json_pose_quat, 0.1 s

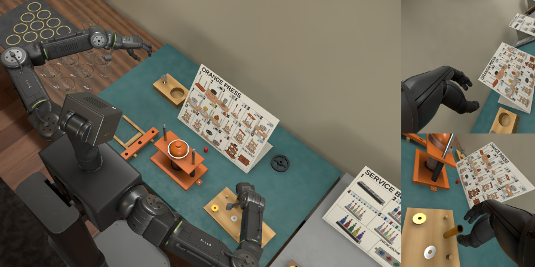R 471 -306 119, 0 0 -100, 70 71 0, 34, tips 13 16 104, 20 62 105, 5 63 105, -8 34 56, -18 33 50. L 561 313 376, 34 -25 -91, -74 52 -42, 34, tips 13 -16 105, 20 -62 105, 5 -63 106, -8 -34 55, -18 -33 49. Base. Camera -141 -567 1622, 41 32 -85, 68 -73 5
{"right": {"position": [0.471, -0.306, 0.119], "rotation": [0.001, -0.381, -0.925, 0.000], "gripper": 0.034, "thumb": [0.013, 0.016, 0.104], "index": [0.020, 0.062, 0.105], "middle": [0.005, 0.063, 0.105], "ring": [-0.008, 0.034, 0.056], "little": [-0.018, 0.033, 0.050]}, "left": {"position": [0.561, 0.313, 0.376], "rotation": [0.098, -0.448, 0.867, -0.192], "gripper": 0.034, "thumb": [0.013, -0.016, 0.105], "index": [0.020, -0.062, 0.105], "middle": [0.005, -0.063, 0.106], "ring": [-0.008, -0.034, 0.055], "little": [-0.018, -0.033, 0.049]}, "base": [0.000, 0.000, 0.000]}

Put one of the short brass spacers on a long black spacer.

{"right": {"position": [0.472, -0.305, 0.094], "gripper": 0.031, "thumb": [0.013, 0.019, 0.104], "index": [0.020, 0.060, 0.105], "middle": [0.005, 0.062, 0.105]}}
